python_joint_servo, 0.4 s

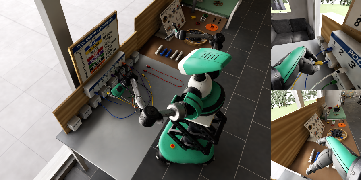R joints 149 86 -111 133 -128 103 -42, 495 -399 264, 70 1 -71, 1 -100 0, 96, tips 15 -12 123, 21 106 124, 4 106 125, -13 107 122, -28 104 102. L joints 145 57 -125 111 -117 94 -28, 590 342 202, 58 0 -81, 4 -100 2, 2, tips 15 -34 125, 16 -58 126, 7 -45 63, -10 -42 56, -22 -42 51. Torso joints 160. Base. Camera -14 975 1353, 32 -52 -79, -85 -53 0
right.servo_j([2.603, 1.509, -1.940, 2.313, -2.239, 1.794, -0.727])
right.gripper.move(0.096)
right.move_thumb(0.015, -0.012, 0.123)
right.move_index(0.021, 0.106, 0.124)
right.move_middle(0.004, 0.106, 0.125)
right.move_ring(-0.013, 0.107, 0.122)
right.move_little(-0.028, 0.104, 0.102)
left.servo_j([2.539, 0.999, -2.174, 1.940, -2.044, 1.638, -0.496])
left.gripper.move(0.002)
left.move_thumb(0.015, -0.034, 0.125)
left.move_index(0.016, -0.058, 0.126)
left.move_middle(0.007, -0.045, 0.063)
left.move_ring(-0.010, -0.042, 0.056)
left.move_little(-0.022, -0.042, 0.051)
torso.move(0.160)
base.move(0.000, 0.000, 0.000)

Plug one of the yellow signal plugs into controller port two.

left.servo_j([2.473, 0.916, -2.160, 1.796, -2.046, 1.574, -0.524])
left.gripper.move(0.000)
left.move_thumb(0.017, -0.052, 0.119)
left.move_index(0.019, -0.041, 0.119)
left.move_ring(-0.011, -0.043, 0.056)
